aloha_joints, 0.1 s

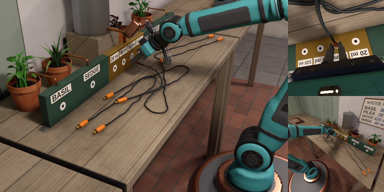R joints -1 -21 132 -2 23 3, 583 7 64, 72 0 -69, 0 100 0, 14. Camera -23 1138 627, 39 -78 -49, -89 -45 1
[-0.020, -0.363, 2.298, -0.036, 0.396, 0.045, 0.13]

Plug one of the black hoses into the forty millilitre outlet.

[-0.019, -0.339, 2.301, -0.035, 0.361, 0.044, 0.00]
